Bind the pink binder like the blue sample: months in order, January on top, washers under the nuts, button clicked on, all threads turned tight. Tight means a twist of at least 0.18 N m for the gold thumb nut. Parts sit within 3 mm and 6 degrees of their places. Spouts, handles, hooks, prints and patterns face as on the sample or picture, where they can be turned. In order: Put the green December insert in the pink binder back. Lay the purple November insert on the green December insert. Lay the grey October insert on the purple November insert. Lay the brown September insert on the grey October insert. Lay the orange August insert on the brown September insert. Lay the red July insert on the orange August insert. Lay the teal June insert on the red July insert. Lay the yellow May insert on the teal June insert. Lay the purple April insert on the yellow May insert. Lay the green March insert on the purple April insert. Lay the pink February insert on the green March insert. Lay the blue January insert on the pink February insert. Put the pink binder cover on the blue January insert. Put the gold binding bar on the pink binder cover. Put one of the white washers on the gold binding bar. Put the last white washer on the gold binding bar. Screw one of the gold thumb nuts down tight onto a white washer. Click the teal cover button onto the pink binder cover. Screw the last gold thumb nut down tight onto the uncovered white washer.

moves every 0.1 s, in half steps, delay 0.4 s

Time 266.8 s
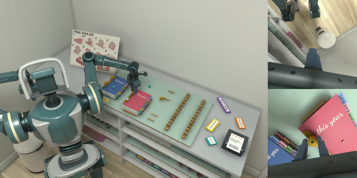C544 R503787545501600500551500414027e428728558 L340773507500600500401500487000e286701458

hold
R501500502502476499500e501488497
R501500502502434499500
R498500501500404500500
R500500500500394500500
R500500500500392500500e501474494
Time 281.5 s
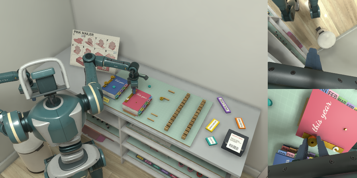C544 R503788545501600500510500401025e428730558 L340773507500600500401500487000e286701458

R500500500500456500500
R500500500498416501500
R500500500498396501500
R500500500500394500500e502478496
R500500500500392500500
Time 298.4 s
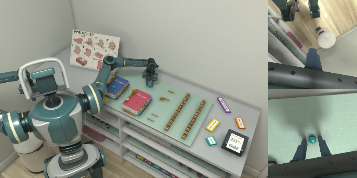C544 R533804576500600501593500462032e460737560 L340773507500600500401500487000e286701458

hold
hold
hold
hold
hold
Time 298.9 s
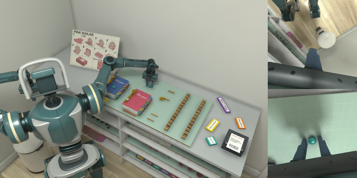C544 R533804576500600501593500462022e460738560 L340773507500600500401500487000e286701458

R501478502
R500460500
R497460495500496500500
R493470486500492500500
R486472468498484501500e483472499
R478470452498474501500
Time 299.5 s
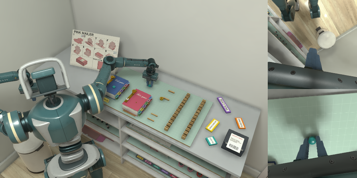C544 R533800576500600501593500462021e460736560 L340773507500600500401500487000e286701458

R473466437500468500500
R468466430500464500500
R468468425500464500500
R465470422498464501500
R465474422498462501500
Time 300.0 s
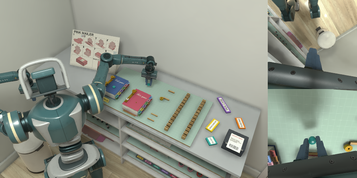C544 R529792566500600501598500479021e454729560 L340773507500600500401500487000e286701458

R465478422500462500500e476468492
R467484424499462498500e480470492
R467490424498462501500e486474493
R467496424498462501500e493478493
R467504424498464501500e496478493
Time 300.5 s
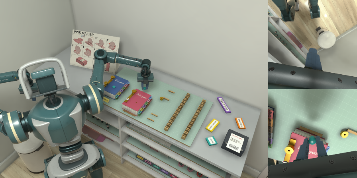C544 R521785546501600501599499512021e446721558 L340773507500600500401500487000e286701458

R466508427500466500500
R470512433500468500500
R479510449498474501500
R486506468498484501500
R493502486
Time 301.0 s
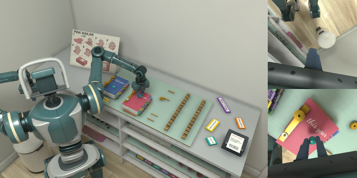C544 R512784526500600501590499544021e445715556 L340773507500600500401500487000e286700458

R498502497500498500500
R500500500
hold
hold
hold
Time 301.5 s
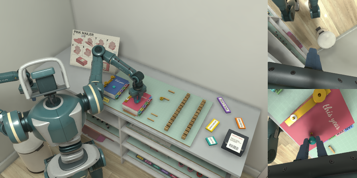C544 R509786518500600501583500555021e446713555 L340773507500600500401500487000e286701458

R499506506499500498500
R495512511
R492514513
R492514510
R494508506
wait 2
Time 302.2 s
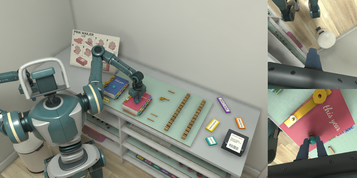C544 R508787519501600500583499556021e444714556 L340773507500600500401500487000e286701458

hold
R501502502
R501504502
R502508499
R502512499
R500510500
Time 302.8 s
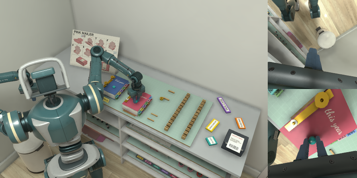C544 R507789521501600500583499556021e443715556 L340773507500600500401500487000e286701458

R500510500
hold
hold
R500508500
R500510500
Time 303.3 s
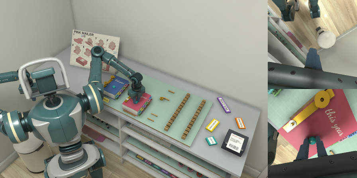C544 R507791521501600500583499556021e444715556 L340773507500600500401500487000e286700458

R500516500
R500524500
R500526500498500501500
R502526499
R500528500
hold
R500524500
hold
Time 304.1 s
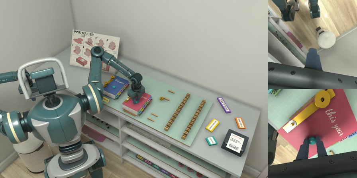C544 R507791521501600500583499556021e444716556 L340773507501600500401501487000e286700458

hold
R500522500
R500518500
R500510500
R500504500
R500500500
R500498500
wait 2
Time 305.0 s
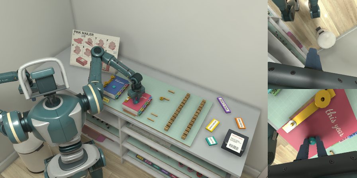C544 R507791521501600500583499556021e444716556 L340773507500600500401500487000e286701458

R502498499500500500511
hold
hold
hold
hold
hold
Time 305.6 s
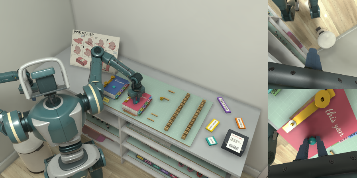C544 R507791521501600499583499556031e443716556 L340773507500600500401500487000e286700458

R498480501
R501460502500500500506
R508464504500496500500
R517480508500488500500
R533490514500478500500
R548490521500470500500
R554490524500466500500
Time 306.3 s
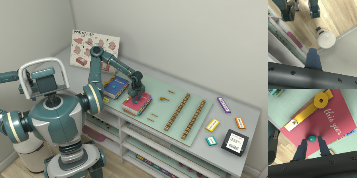C544 R508786521501600499583499556038e442714556 L340773507500600500401500487000e286700458

R555492526501462502500e542486491
R555494526501462502500e543484489
R557498525500462500500
R558502526500462500500
R558504526500462500500
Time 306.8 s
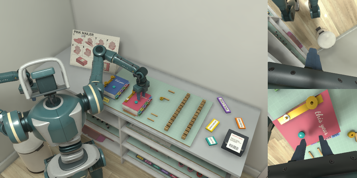C544 R518782526501600499567500574038e451712555 L340773507500600500401500487000e286701458

R560508525502462499500
R558514526502462499500
R557520525500462500500
R554522524500462500500
R551528524502462499500
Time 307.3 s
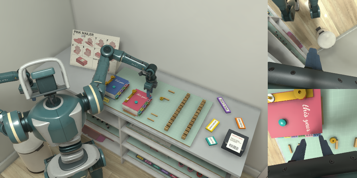C544 R533782533500600499537501593038e463711552 L340773507500600500401500487000e286701458

R548532521502462499500
R541534519500466500500e542512484
R533532514500472500500
R521532510500482500500
R512530504500490500500
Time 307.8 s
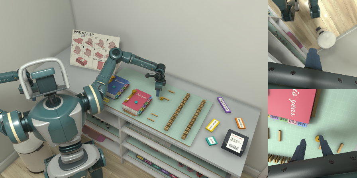C544 R548788539500600500503500600038e476716550 L340773507500600500401500487000e286701458

R504520502
hold
hold
hold
hold
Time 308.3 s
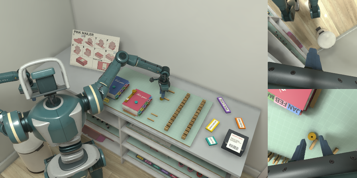C544 R554797542499600499484501599038e483719548 L340773507500600500401500487000e286701458

R501510497501500497500
R499520496
R499528496
R501530497
R500524500
R498514501
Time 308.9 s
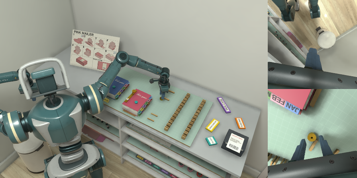C544 R554799542501600500484500599038e482719548 L340773507500600500401500487000e286701458

R500506500
hold
hold
R500500500500500500462
hold
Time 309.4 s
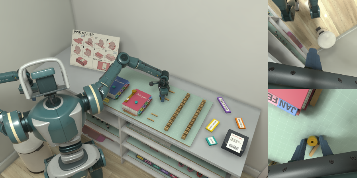C544 R554804542501600500484500599038e483721548 L340773507500600500401500487000e286701458

hold
hold
hold
hold
R500480500
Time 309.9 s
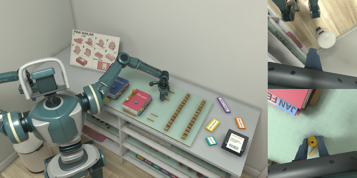C544 R554804542501600500484500599025e484721548 L340773507500600500401500487000e286701458

R500460500
R498454501500498500500
R496460501500496500500
R492470498500488500500
R486478497500480500500e487478499
R476478497500470500500e480472499
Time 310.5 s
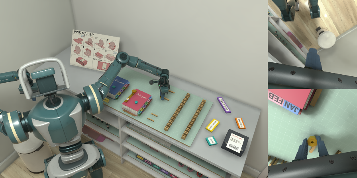C544 R554798542501600500484500599025e482719548 L340773507500600500401500487000e286701458

R471474495500464500500e474470500
R468470495498462501500e469470501
R465472494498462501500
R464474493500462500500
R462474494500462500500
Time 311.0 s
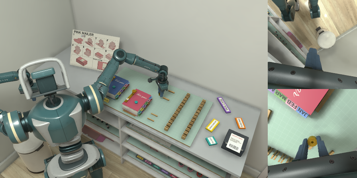C544 R549791541501600500464500593025e477713548 L340773507500600500401500487000e286701458

R461476495498462501500
R461478495498460501500
R460480493501460502500
R460482493501462502500e466466489
R460484493498462501500e465468487
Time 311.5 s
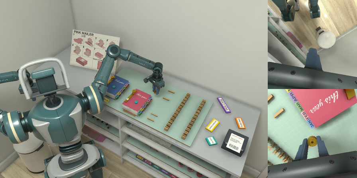C544 R540784539501600500434501575025e468705548 L340773507500600500401500487000e286701458

R458486494498462501500
R456486491500462500500
R456488491500462500500
R454490492498462501500
R455492494498462501500
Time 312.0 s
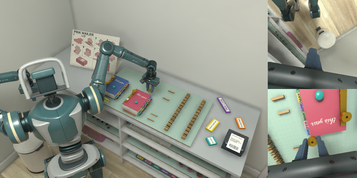C544 R529779537501600500412501547025e458697545 L340773507500600500401500487000e286701458

R457494493500462500500
R460496493500460500500
R460498493498460501500e470474477
R457500493498462501500
R457502493500462500500
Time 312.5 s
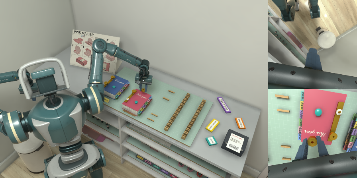C544 R517776535501600500401501513025e448691541 L340773507500600500401500487000e286701458

R456502491500462500500
R454504492499462503500
R454506492498462501500
R457508493500462500500
R457510493500462500500
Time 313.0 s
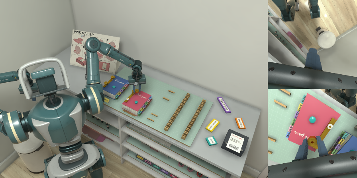C544 R506776533501600499403501478025e439685534 L340773507500600500401500487000e286701458

R460512493500464500500
R462514494500466500500e486482471
R472512494499474503500
R483506497499484503500
R492502498500492500500
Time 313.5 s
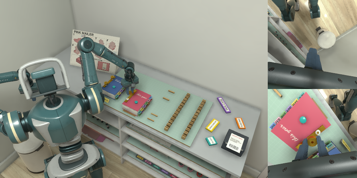C544 R494779531501600499416501446025e432681528 L340773507500600500401500487000e286701458

hold
hold
hold
R505510497
R509518492
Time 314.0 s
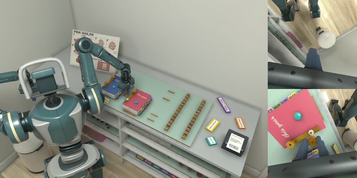C544 R490780530501600499425500434025e431679524 L340773507500600500401500487000e286701458

R511522491
R510518493
R507512496
R503504498
hold
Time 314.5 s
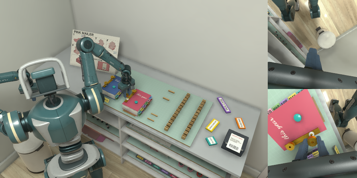C544 R491784529501600499425500434025e435678525 L340773507500600500401500487000e286701458

hold
R500502500
R500504500
R500508500
R500510500
R500510500
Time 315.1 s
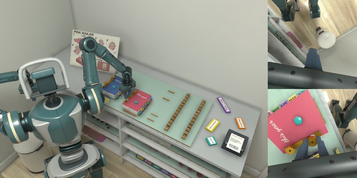C544 R492785528501600500425500434025e437679526 L340773507500600500401500487000e286701458

R500506500
R500504500
hold
hold
R500502500501544502500
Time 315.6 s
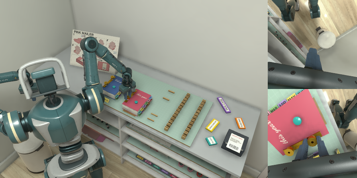C544 R492787528501600500424501434025e439679527 L340773507500600500401500487000e286701458

R500502500500588500500
R500502500500608500500e469540544
R500502500500608500500
R500502500500610500500
R500502500499610498500e476542537
R500502500499610498500
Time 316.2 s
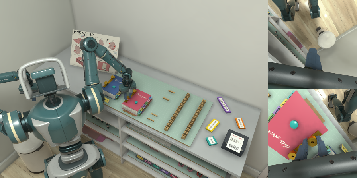C544 R492787528501600500405500469025e435684533 L340773507500600500401500487000e286701458

R500502500502610499500
R500502500501610497500
R500502500499610498500e484542527
R500502500500610500500
R502502499500610500500
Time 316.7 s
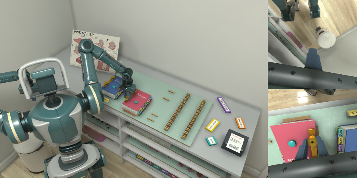C544 R492787528500600500421500561025e428695542 L340773507500600500401500487000e286701458

R502502499499610498500
R500502500499608498500
R500502500500608500500e491534515
R502502499500610500500
R502502499499610498500
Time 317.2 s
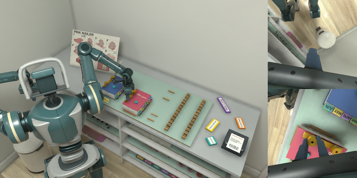C544 R492787528500600501508499600025e425706549 L340773507500600500401500486000e286701458

R502502499499608498500
R502500499500608500500e496530512
R502500499500610500500
R502500499499610498500
R502500499499610498500e496528508
